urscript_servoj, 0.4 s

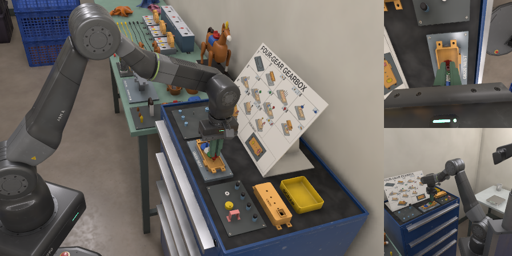R joints -40 43 69 0 68 95, 540 318 65, 0 0 -100, -82 -57 0, 7. Torso joints 499. Base. Camera 658 -455 771, -20 76 -62, 95 29 6
servoj([-0.6987, 0.7442, 1.2073, -0.0006, 1.1878, 1.6584])
rq_move(238)
set_torso([0.499])
set_base([0.000, 0.000, 0.0000])

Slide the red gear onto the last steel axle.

servoj([-0.7000, 0.7531, 1.2197, -0.0012, 1.1664, 1.6599])
rq_move(255)
